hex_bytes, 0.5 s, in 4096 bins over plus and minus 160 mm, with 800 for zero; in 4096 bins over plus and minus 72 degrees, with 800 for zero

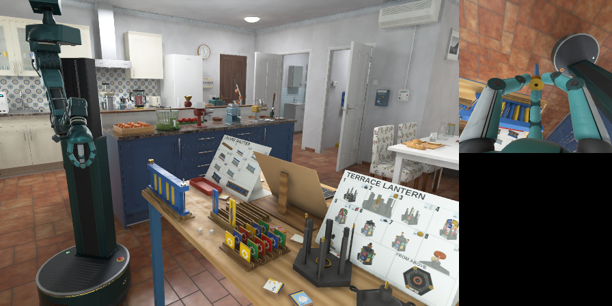R -602 339 1094, 0 100 0, -44 0 90, 21, tips 0 -18 152, 18 10 152, -16 9 152. Base. Camera 589, 0 25 97, 100 -2 0

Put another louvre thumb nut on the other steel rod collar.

7F57FF7FD800800800F4980080080080C7FF80B800800800F5592CA14
